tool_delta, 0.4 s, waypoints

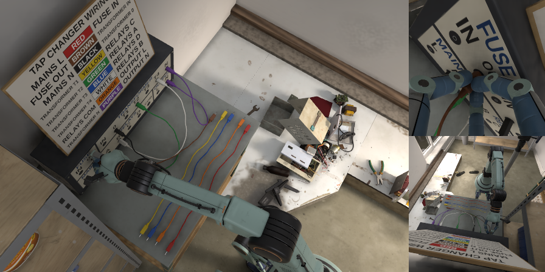R -246 1099 374, -64 66 41, 19 -38 91, 5, tips 0 -15 145, 1 0 140, -14 7 146. Base. Camera 1246, 7 92 39, 100 -7 0

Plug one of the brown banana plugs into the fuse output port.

R496498477499500501505t500498499i503501500m498500499 B500500500
